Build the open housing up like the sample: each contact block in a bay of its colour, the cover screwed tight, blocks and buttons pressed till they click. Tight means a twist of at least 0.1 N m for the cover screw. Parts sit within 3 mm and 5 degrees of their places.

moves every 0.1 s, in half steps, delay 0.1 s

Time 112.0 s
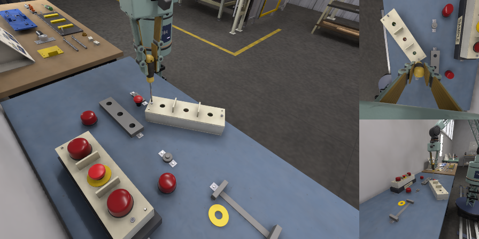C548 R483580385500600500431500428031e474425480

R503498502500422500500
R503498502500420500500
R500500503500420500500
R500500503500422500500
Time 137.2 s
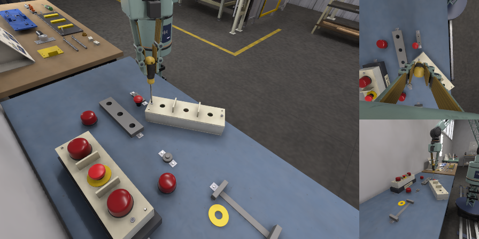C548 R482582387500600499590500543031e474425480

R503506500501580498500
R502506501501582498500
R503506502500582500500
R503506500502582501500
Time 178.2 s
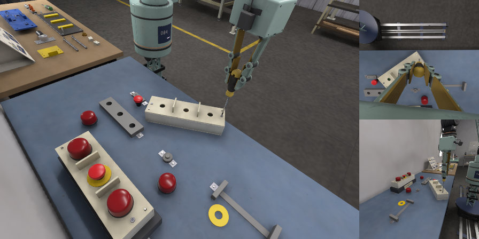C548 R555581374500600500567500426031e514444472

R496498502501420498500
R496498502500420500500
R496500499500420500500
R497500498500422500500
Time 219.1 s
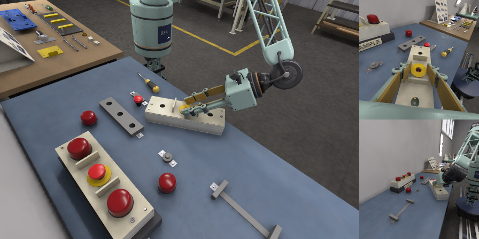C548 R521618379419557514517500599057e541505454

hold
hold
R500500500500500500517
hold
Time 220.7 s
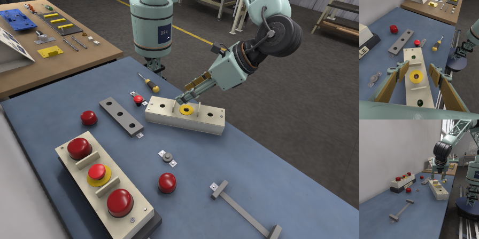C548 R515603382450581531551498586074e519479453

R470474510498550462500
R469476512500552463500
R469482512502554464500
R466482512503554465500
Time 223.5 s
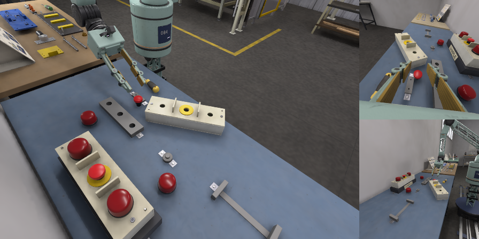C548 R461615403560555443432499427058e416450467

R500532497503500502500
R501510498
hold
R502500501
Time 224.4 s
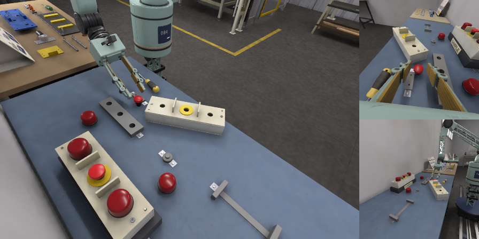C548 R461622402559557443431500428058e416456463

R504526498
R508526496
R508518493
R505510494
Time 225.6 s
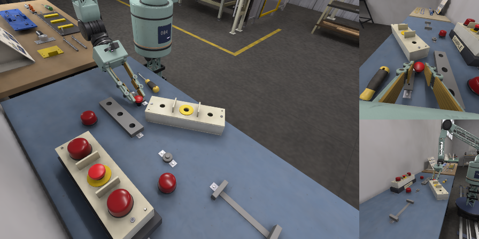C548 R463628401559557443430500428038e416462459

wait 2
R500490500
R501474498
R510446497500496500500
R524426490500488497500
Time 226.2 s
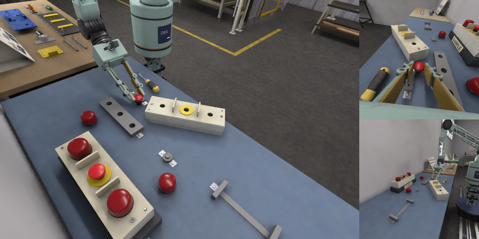C548 R463624401559557443430500428038e418457462

R553420479498480496500
R579426466495472494500
R599438459495468494500
R606452456494468495500
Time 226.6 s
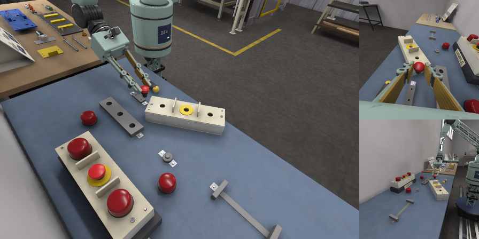C548 R476608395569555452443500418038e429447465

R609466456494468498500
R610478454496466499500
R611496452497466500500
R606516456500468503500
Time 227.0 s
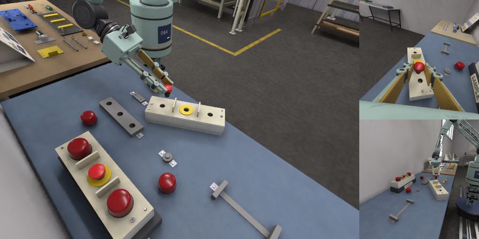C548 R500601386578555471466498406038e444450460

R577540469503476502500
R542550483503486502500
R515540493
R504522501498500499500
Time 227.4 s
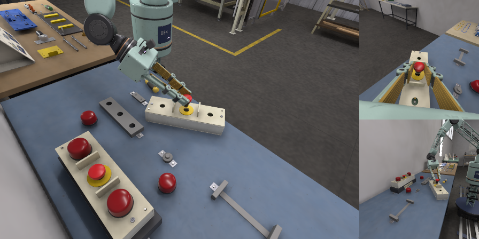C548 R514608380580558486483501401038e452459453

R499506502
hold
hold
hold
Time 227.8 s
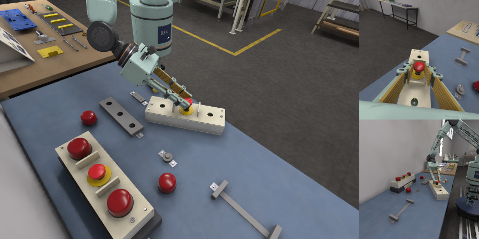C548 R514611380581557486483500401038e452461452

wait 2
R499502502
hold
R497504500
R497506500
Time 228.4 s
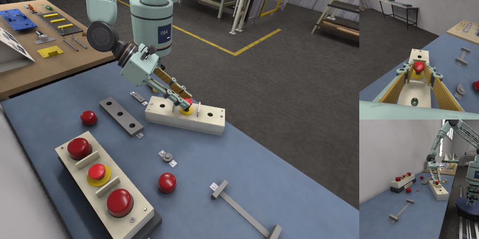C548 R514611380581557486483500401038e452461452

R500510500
R500512500
R500512500
R500510500
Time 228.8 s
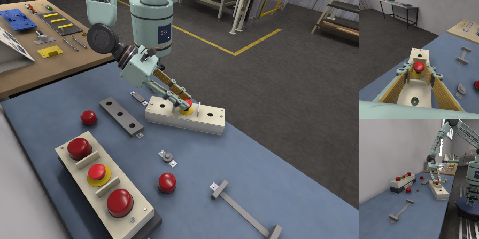C548 R514613380581557486483500401038e451462451

R500510500
R500510500
R500510500
R500510500
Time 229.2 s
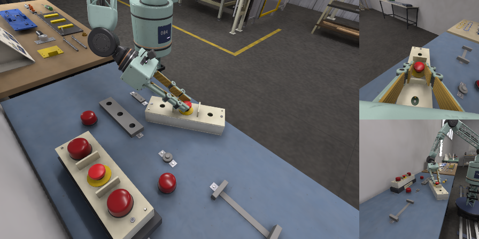C548 R514616380581557486483500401038e451465450

R500512500
R500516500
R500520500
R500520500
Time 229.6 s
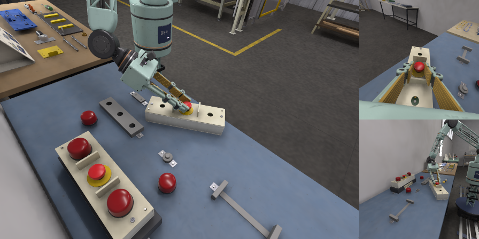C548 R514616380581556486483500401038e451466449

R500522500
hold
hold
R502512501
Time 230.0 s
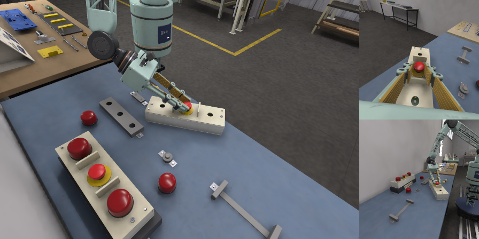C548 R514616380582556486483500401038e450466449

R503504502501500506516
R503502502
hold
R502500501
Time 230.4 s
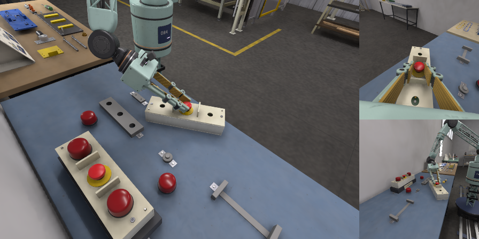C548 R514616380581557486483500401046e451465450

hold
hold
hold
R500494500
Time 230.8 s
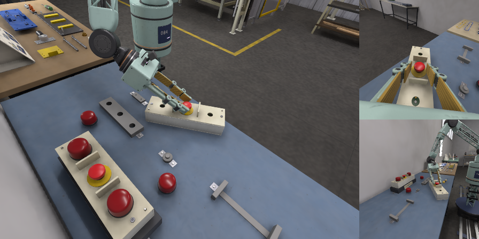C548 R514616380581557486483500401054e452465450

R498484499500502500500
R493462500498506499500
R483444500500512497500
R448444500499526494500
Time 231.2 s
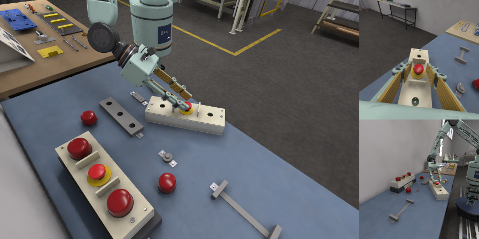C548 R513611380581557483480500402054e451461452

R415456495500538493500
R392470495501542491500
R385484495502540494518
R384496492501538496500
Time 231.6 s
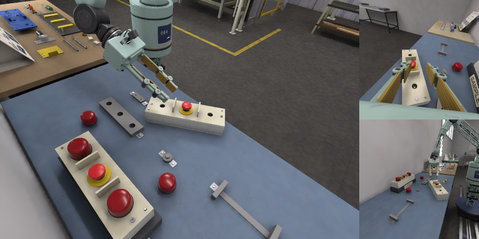C548 R494602380575553461453502412054e441450460

R383502494501536498500
R381506493503536500500
R383508491502536501500
R383514491500534503500
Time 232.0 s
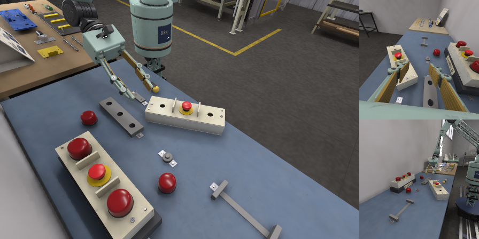C548 R465602378561552441429504430072e425447466

R383520491500534503500
R383524491502536504500
R384528490502536504500
R387536489502536507500
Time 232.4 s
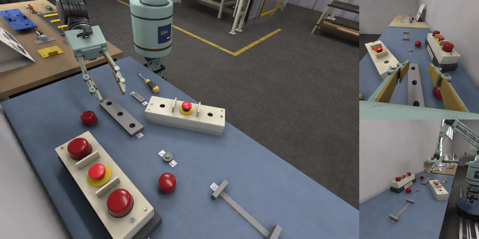C548 R440607377545553428414504449072e415449469

R392544488504536508500
R417552489504532508500
R441554486504528508500
R469544488502518507500
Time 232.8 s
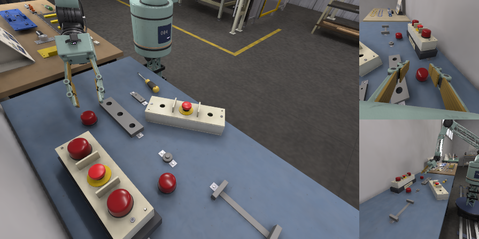C548 R422616375529556422406502467072e410453468

R493526492
hold
R502504497502504501500
hold
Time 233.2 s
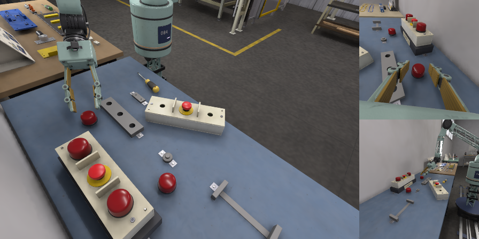C548 R420620373523557421404501472072e411457464

hold
hold
hold
R500512503
R499522502500500503500
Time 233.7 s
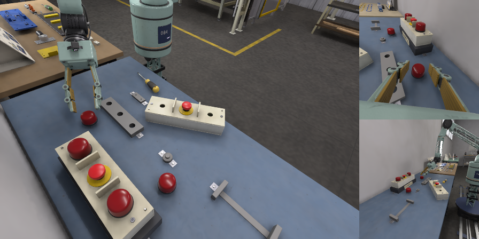C548 R420621373523557421404501473072e411458464

R501528496
R503528492
R501522491
R503514492
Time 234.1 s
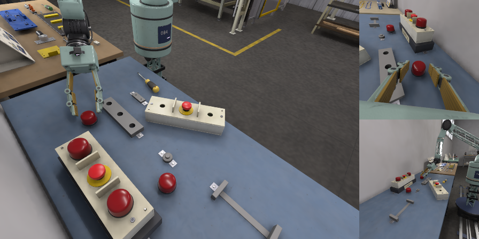C548 R420627373522558421404500473072e411463461

hold
hold
hold
R500500500500500500470
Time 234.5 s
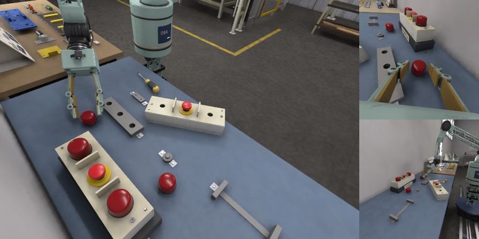C548 R421628372522558421404500473072e411463460

hold
hold
hold
hold
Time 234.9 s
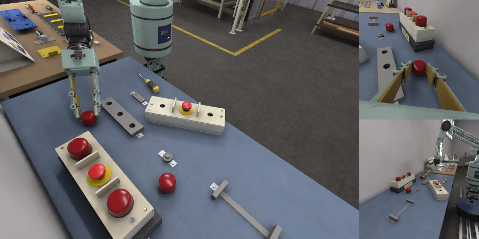C548 R421628372522558421404500473052e411463460

hold
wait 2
R500486500500498500500
R504470501
R525450506500494500500
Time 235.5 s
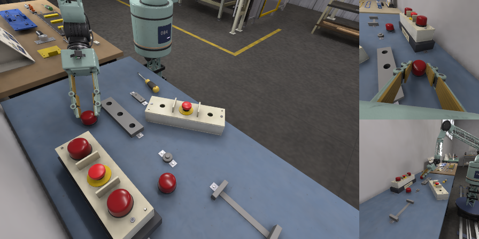C548 R421627372522557421404499472051e411463461

R552436510500490500500
R579434518502486501500
R595442520500486500500
R605454522501486498500
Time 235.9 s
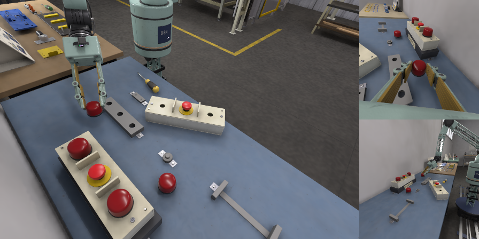C548 R434613375527558423406499466051e422448467

R611462524500486497500
R613468525500486497500
R614476524500486497500
R616482525501484498500
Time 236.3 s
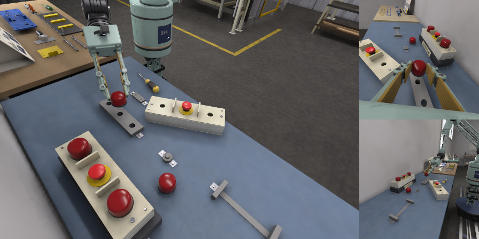C548 R458605380534558426409499458051e437440469

R616492525500484500500
R614504524500484500500
R607518523500484497500
R577536517500486497500
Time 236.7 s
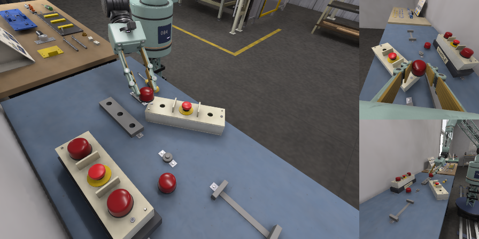C548 R479604384540559429414498450051e449438468

R545544510500488497500
R519536504
R504518501
R497506500500498500500
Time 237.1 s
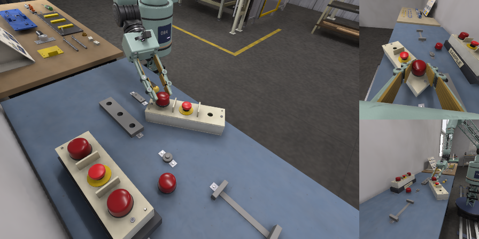C548 R491611387545558432417499444051e455445462

hold
hold
hold
hold
hold
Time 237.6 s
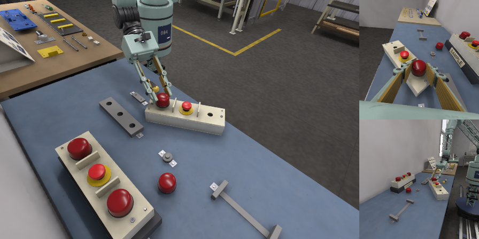C548 R491612387546558433418499443051e454446461

R499502502501500498500
hold
R499504502
R499508502
R497510500
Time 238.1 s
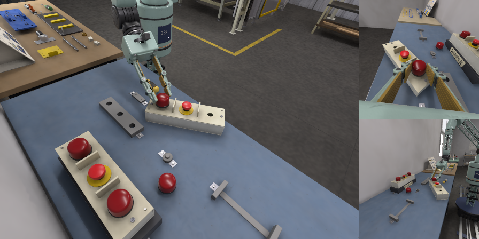C548 R491613387546558433418500443051e453446461

R498510499
R500510500
R500512500
R499512502
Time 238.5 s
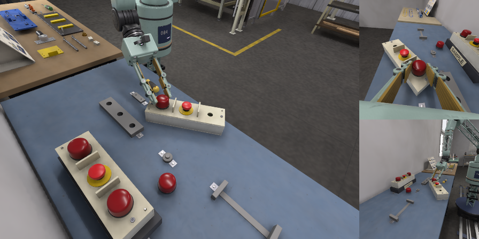C548 R491615387546558433418500443051e453449460

R499510502
R500514500
R500518500
R500520500
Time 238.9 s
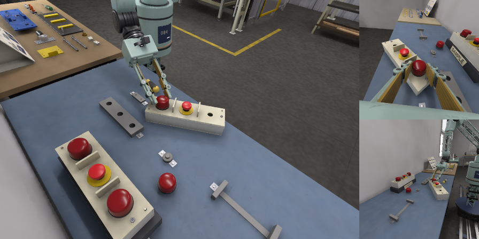C548 R491616387547557432418500443051e452451458

R500520500
R500522500
hold
hold
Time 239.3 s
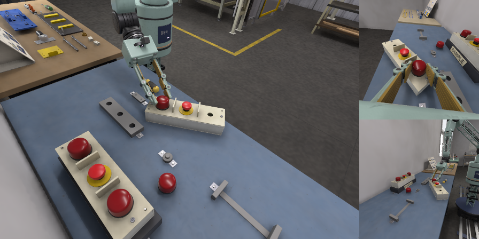C548 R491616387547556432418500443051e452451458

R502512501
R504502501505500504517
hold
R502500501
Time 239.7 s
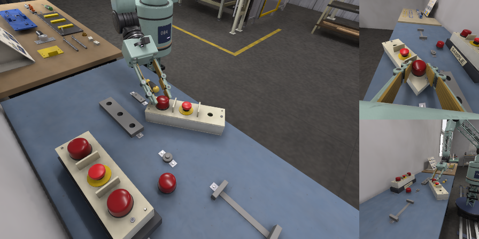C548 R491616387547558433418500443055e453450459

hold
hold
R500492500
R501482496
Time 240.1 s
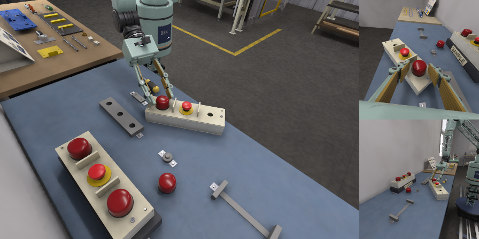C548 R491616387546558433418500443068e453449459

R504462478498502499500
R505448452
R509452420498502499500
R509468395497502498504
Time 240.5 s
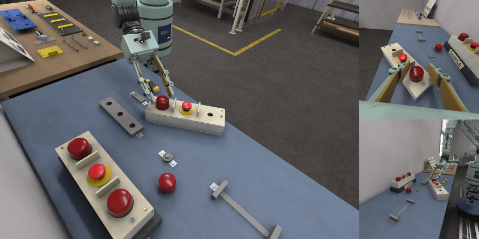C548 R492608382546557432418500443068e455444463

R513486381497504498500
R511492379496504499500
R512502382494504498500
R511510379494506498500
